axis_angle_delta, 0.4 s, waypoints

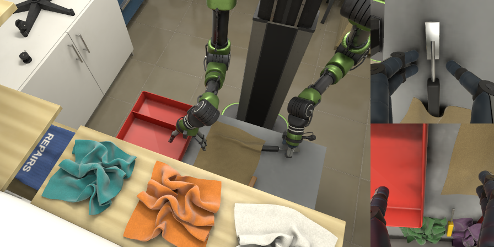R 457 -229 104, 14 0 -99, -17 99 -3, 126, tips 0 -75 146, 12 74 147, -12 74 147. L 299 174 21, 0 2 -100, 98 18 0, 40, tips 0 29 146, 12 -28 147, -12 -28 146. Base. Camera 891 22 1183, -42 -24 -88, -37 93 -8

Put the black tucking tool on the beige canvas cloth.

right position: 0.0 0.0 0.0
left position: 1.8 -5.8 -0.2; rotation: -0.11 0.00 0.99 7.0; gripper: 3.9; thumb: 0.0 0.0 0.0; index: 0.0 0.0 0.0; middle: 0.0 0.0 0.0
base: 0.0 0.0 0.0
